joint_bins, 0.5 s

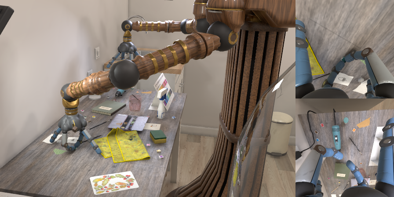R joints 87 81 -91 96 81 -90 -114, 561 -660 214, 0 0 -100, -55 84 0, 21, tips 0 -20 163, 144 0 160, 0 20 163, -146 0 157. L joints 35 76 -110 80 80 -70 -65, 728 194 9, -3 1 -100, 41 91 0, 9, tips 0 15 163, 142 0 161, 0 -14 163, -139 0 163. Torso joints 346. Base. Camera 342 1567 749, 3 -95 -33, -100 -4 3

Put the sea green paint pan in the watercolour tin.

128 128 128 128 128 128 128 27 128 128 128 128 128 128 128 128 128 128 128 128 129 131 130 133 129 125 131 0 128 128 128 126 128 129 128 128 128 129 128 128 128 128 128 128
